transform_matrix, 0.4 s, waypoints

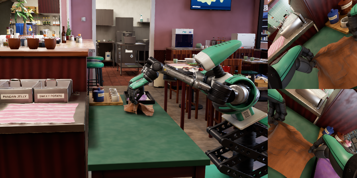R 712 78 66, 2 12 -99, 100 0 2, 0, tips 11 54 121, 21 43 123, 3 64 125, -12 49 121, -27 50 109. L 738 256 73, 3 -7 -100, -99 13 -4, 0, tips 22 -46 118, 21 -63 123, 6 -42 123, -13 -47 121, -28 -49 109. Base. Camera 963 1824 432, -13 -97 -18, -99 13 2
right matrix: -0.001 1.000 0.018 0.712 0.992 -0.001 0.123 0.078 0.123 0.018 -0.992 0.066; gripper: 0.000; thumb: 0.011 0.054 0.121; index: 0.021 0.043 0.123; middle: 0.003 0.064 0.125; ring: -0.012 0.049 0.121; little: -0.027 0.050 0.109
left matrix: -0.131 -0.991 0.028 0.738 -0.989 0.129 -0.066 0.256 0.062 -0.036 -0.997 0.073; gripper: 0.000; thumb: 0.022 -0.046 0.118; index: 0.021 -0.063 0.123; middle: 0.006 -0.042 0.123; ring: -0.013 -0.047 0.121; little: -0.028 -0.049 0.109
base: 0.000 0.000 0.000

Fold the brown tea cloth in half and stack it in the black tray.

right matrix: -0.001 1.000 0.018 0.710 0.992 -0.001 0.123 0.077 0.123 0.018 -0.992 0.073; thumb: 0.019 0.080 0.105; index: 0.018 0.027 0.114; middle: 0.004 0.054 0.121; little: -0.028 0.050 0.109
left matrix: -0.131 -0.991 0.028 0.737 -0.989 0.129 -0.066 0.256 0.062 -0.036 -0.997 0.079; thumb: 0.019 -0.058 0.112; index: 0.021 -0.056 0.121; middle: 0.005 -0.037 0.120; little: -0.027 -0.049 0.109
